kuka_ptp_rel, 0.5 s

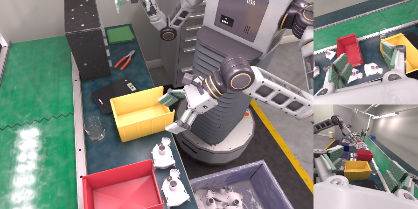R joints 3 24 42 140 -86 83 -18, 436 -314 403, 69 71 -15, 71 -70 -6, 112. L joints 60 42 -43 105 -116 70 16, 689 122 310, 59 -46 -66, -56 -82 7, 90. Torso joints 286. Camera 1002 381 860, -45 -44 -77, -70 72 -1

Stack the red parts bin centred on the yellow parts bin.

R: PTP_REL {A1 0.06, A2 0.06, A3 0.07, A4 -0.01, A5 0.08, A6 0.04, A7 0.06}
L: PTP_REL {A1 6.96, A2 -13.39, A3 -9.06, A4 -24.31, A5 -3.36, A6 4.45, A7 -6.72}
